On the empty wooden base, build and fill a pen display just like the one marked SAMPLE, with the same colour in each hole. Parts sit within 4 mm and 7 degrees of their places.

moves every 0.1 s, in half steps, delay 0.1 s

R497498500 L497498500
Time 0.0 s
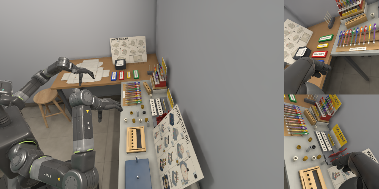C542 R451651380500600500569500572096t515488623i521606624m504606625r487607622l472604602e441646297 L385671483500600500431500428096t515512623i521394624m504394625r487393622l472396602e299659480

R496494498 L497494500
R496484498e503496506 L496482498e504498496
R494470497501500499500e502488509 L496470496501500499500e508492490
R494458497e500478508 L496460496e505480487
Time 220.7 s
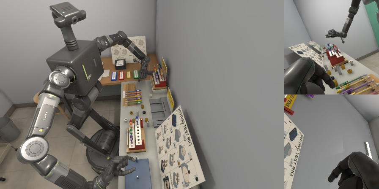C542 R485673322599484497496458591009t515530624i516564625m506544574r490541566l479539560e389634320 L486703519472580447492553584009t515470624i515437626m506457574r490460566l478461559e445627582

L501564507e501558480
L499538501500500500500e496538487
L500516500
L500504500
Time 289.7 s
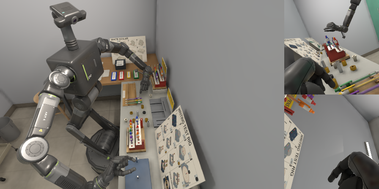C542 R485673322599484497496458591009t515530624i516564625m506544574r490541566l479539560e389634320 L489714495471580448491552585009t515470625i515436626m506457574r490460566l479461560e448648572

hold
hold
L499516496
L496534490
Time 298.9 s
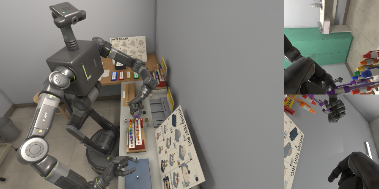C542 R485673322599484497496458591009t515530624i516564625m506544574r490541566l479539560e389634320 L486674393509565425599503514001t516465624i516442625m507455563r490457556l478458551e486652503

L498512504
L500506503
hold
hold
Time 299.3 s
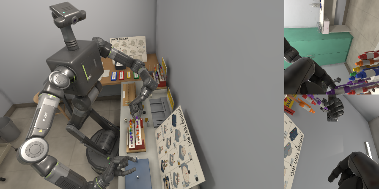C542 R485673322599484497496458591009t515530624i516564625m506544574r490541566l479539560e389634320 L486676394509565425599503514001t516465624i516442625m507455563r490457556l478458551e485654503

hold
L499516501
L498534504
L498544504
L500540503
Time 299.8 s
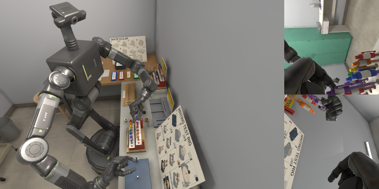C542 R485673322599484497496458591009t515530624i516564625m506544574r490541566l479539560e389634320 L486680393509566425599503514002t516465624i516442625m507455563r490457556l478458551e484655503

L499534501
L499524501
L497518503
L498516504
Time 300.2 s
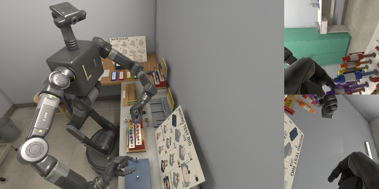C542 R485673322599484497496458591009t515530624i516564625m506544574r490541566l479539560e389634320 L486688393509565425599503514002t516465624i516442625m507455563r490457556l478458551e482659503

hold
hold
L499498501
hold
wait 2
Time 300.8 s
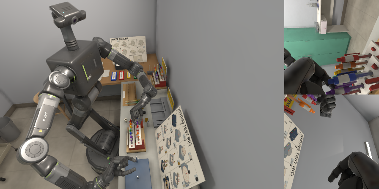C542 R485673322599484497496458591009t515530624i516564625m506544574r490541566l479539560e389634320 L486690394509565425599503514002t516466624i516442625m507455563r490457556l478458551e481660503

Lt501495498i501506498
Lt499500500i500501500
Lt500501500i500499500
Lt500501500i500498500
Lt501502500i500498500
Lt500502500i499497500
Lt500502500m500500501r500500501
Li500498500m500499503r500501502l500500503
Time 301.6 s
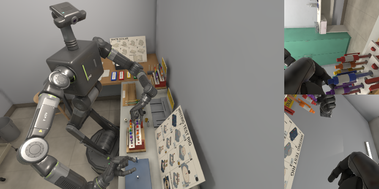C542 R485673322599484497496458591009t515530624i516564625m506544574r490541566l479539560e389634320 L486690394509566425599503514007t515469624i516439626m507455563r490457556l478458551e481659503

Lt500501500i500498500m500501507r500502506l500501503
Lm500501504r500501504l501502506
Lm499501506r501503504l501501503
Lm499501504r500501505l500500503
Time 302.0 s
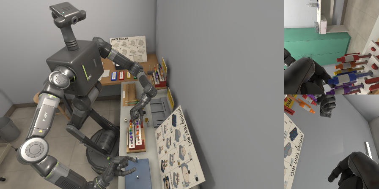C542 R485673322599484497496458591009t515530624i516564625m506544574r490541566l479539560e389634320 L486690394509566425599503514009t515469624i516436626m507456569r490459561l478460556e481659503

Lm500501504l500500502
Lm500500502
Lm500500502
L500488503l501501501
L500468503e513484502
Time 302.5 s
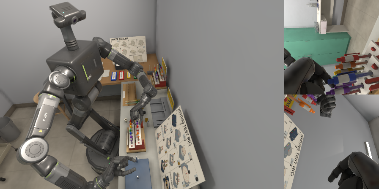C542 R485673322599484497496458591009t515530624i516564625m506544574r490541566l479539560e389634320 L486690394509565425599503514008t515470624i516436626m506457574r490460565l478460558e481659503

L499454514501496504500e515480513
L498456534504490513500e510488534
L502470555505484520500e502498555
L502484571507480526500
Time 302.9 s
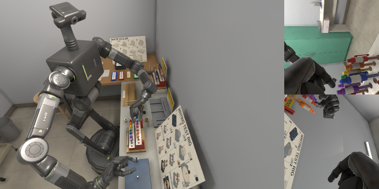C542 R485673322599484497496458591009t515530624i516564625m506544574r490541566l479539560e389634320 L486683396509567426598507518008t515470624i516436626m506457574r490460566l479461559e483657506

L503494578510478529500
L502498579509478530500
L503498578509476530500
L502498579509476530500
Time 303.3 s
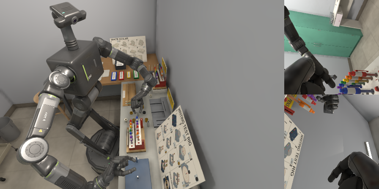C542 R485673322599484497496458591009t515530624i516564625m506544574r490541566l479539560e389634320 L487681412506572431591524533008t515470624i516436626m506457574r490460566l479461559e481658522

L502496579509478530500e477494575
L505498580509478530500e475488574
L505498580509478530500
L505498580509476530500
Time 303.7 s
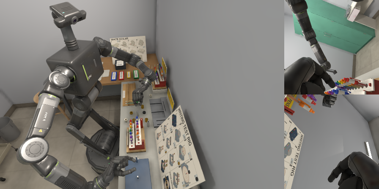C542 R485673322599484497496458591009t515530624i516564625m506544574r490541566l479539560e389634320 L487681428501577437577540550008t515470624i516436626m506457574r490460566l479461559e475657538

L503498578510476529500
L503500578511478530500
L505502580510478532500
L506510581509478530500e463474563
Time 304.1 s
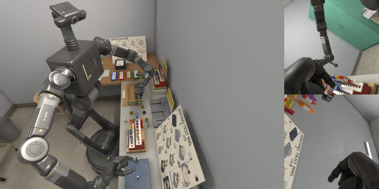C542 R485673322599484497496458591009t515530624i516564625m506544574r490541566l479539560e390634320 L488681445494581442557551565008t515470624i516436626m506457574r490460566l479461559e468654552

L505520580509476530500
L505532580509478530500
L505544580510478529500
L505556580510478529500
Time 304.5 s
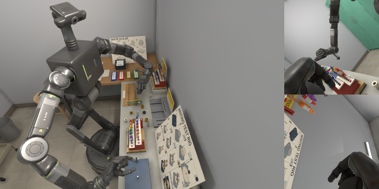C542 R485673322599484497496458591009t515530624i516564625m506544574r490541566l479539560e389634320 L489685462485582445533557576008t515470624i516436626m506457574r490460566l479461559e459650565

L505566580510476532500
L506572581509476530500
L506574575509478527500e477496516
L504572564509482524500
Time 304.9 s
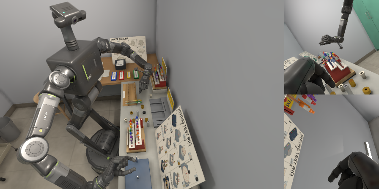C542 R485673322599484497496458591009t515530624i516564625m506544574r490541566l479539560e389634320 L489698478476581447507556583008t515470624i516436626m506457574r490460566l479461559e451648571

L502566547508488517500
L502554523504494507500
L501536507501498501500
hold
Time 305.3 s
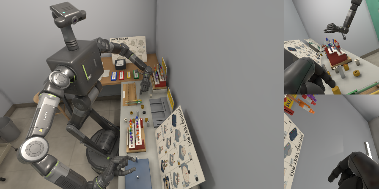C542 R485673322599484497496458591009t515530624i516564625m506544574r490541566l479539560e389634320 L489712488471580448492552585008t515470624i516436626m506457574r490460566l479461559e449650571

hold
L500498500
hold
hold
hold
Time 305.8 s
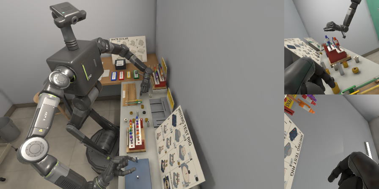C542 R485673322599484497496458591009t515530624i516564625m506544574r490541566l479539560e389634320 L489714488471580448492552585008t515470624i516436626m506457574r490460566l479461559e449652570

L501500499
hold
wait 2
L499516496
L495534488501502501500
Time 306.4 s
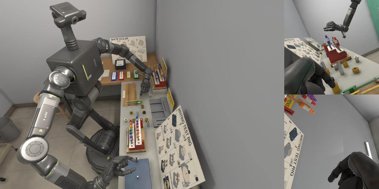C542 R485673322599484497496458591009t515530624i516564625m506544574r490541566l479539560e389634320 L490714488471580448492552585008t515470624i516436626m506457574r490460566l479461559e449652570

L491544484500502503500
L491540484
L491536487
L492528488
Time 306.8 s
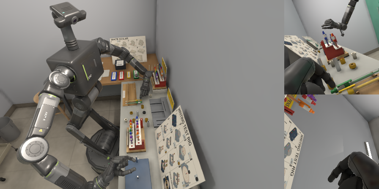C542 R485673322599484497496458591009t515530624i516564625m506544574r490541566l479539560e389634320 L488722485470580448492552585008t515470624i516436626m506457574r490460566l479461559e450657565

L496514493
hold
L500500500
hold
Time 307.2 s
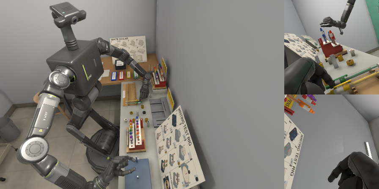C542 R485673322599484497496458591009t515530624i516564625m506544574r490541566l479539560e389634320 L487726483470580448492552585008t515470624i516436626m506457574r490460566l479461559e449660563

hold
hold
L500498503
Lt500498500i500503500
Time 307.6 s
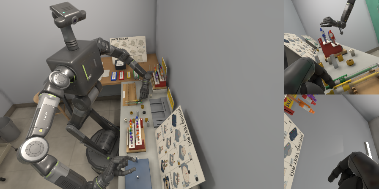C542 R485673322599484497496458591009t515530624i516564625m506544574r490541566l479539560e389634320 L487726483470580448492552585008t515470624i516436626m506457574r490460566l479461559e449660563

Lt499496500i500505500
Li500505500
Lt500496500i501506500
Lt501500500i500502500
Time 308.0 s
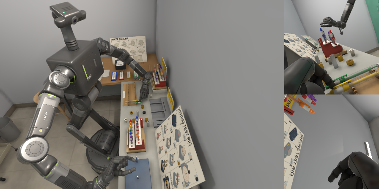C542 R485673322599484497496458591009t515530624i516564625m506544574r490541566l479539560e389634320 L487726483470580448492552585003t515467624i516440626m506457574r490460566l479461559e449660564

Li500502499m500500499
Li500501499r500499499l500500499
Lm500500498
L500498500500502500500t499498500
